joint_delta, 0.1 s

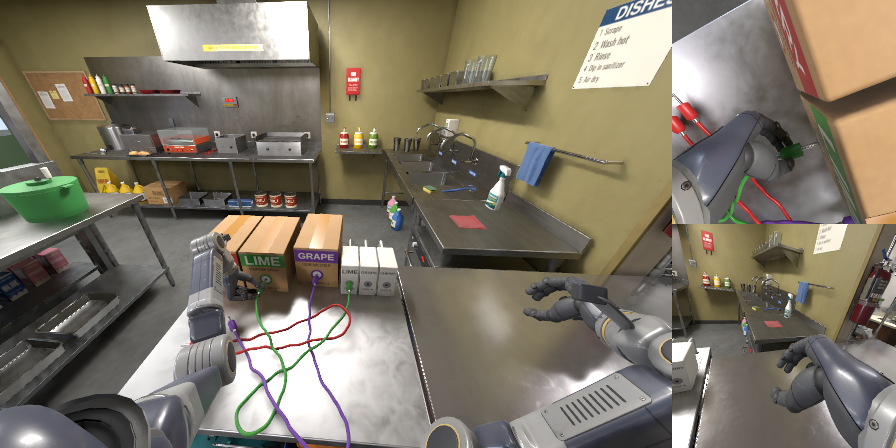R joints -23 51 50 115 -2 -94 -6, 559 -243 274, 47 38 -80, 87 -37 33, 30, tips 15 24 124, 23 69 126, 6 69 125, -10 40 66, -21 39 60. L joints 37 55 4 50 13 -104 85, 561 470 65, 45 -66 -60, 28 -54 80, 13, tips 14 -34 124, 24 -62 126, 6 -62 125, -10 -43 56, -22 -42 50. Torso joints 641. Base. Camera 120 32 639, 82 29 -49, 33 -94 0

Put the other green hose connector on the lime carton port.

R500500500500500500500499t500500500i501500500m500500500l500500500 L498513500477499511501487t503477491i497515495m500509496r500500500l500500500
